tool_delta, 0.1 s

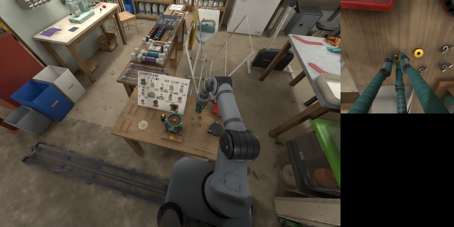R 249 901 607, 0 100 0, 46 0 -89, 22. Base. Head 15 57. Camera 914, 0 84 54, 100 0 0

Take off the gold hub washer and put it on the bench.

R499500502499500500514 B500500500
